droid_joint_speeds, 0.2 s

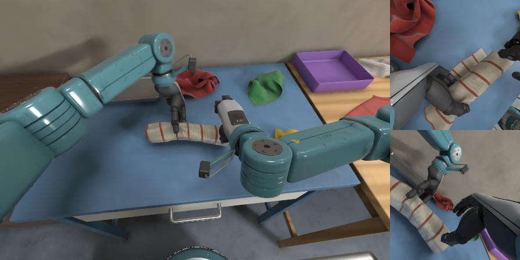R joints 74 36 -91 141 -2 -105 91, 462 -105 883, 44 1 -90, 90 -1 44, 60, tips 15 9 125, 21 84 125, 4 84 125. L joints 83 0 -70 46 82 -101 37, 495 8 828, -84 0 -55, -54 20 82, 47, tips 17 -8 124, 21 -70 125, 4 -69 126. Torso joints 219. Base. Head -6 54. Camera 178 -7 1262, 58 -6 -81, -10 -99 0

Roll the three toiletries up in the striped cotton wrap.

[-0.04, -0.27, -0.02, -0.12, -0.06, -0.27, 0.00, 0.35, -0.001, -0.006, 0.002, 0.000, 0.000, 0.000, 0.000, 0.005, 0.000, 0.00, 0.00, 0.00, 0.00, 0.00, 0.00, 0.00, 0.67, 0.000, 0.000, 0.000, 0.000, 0.000, 0.000, 0.000, 0.000, 0.000, 0.000, 0.000, 0.000, 0.00, 0.00, 0.00]
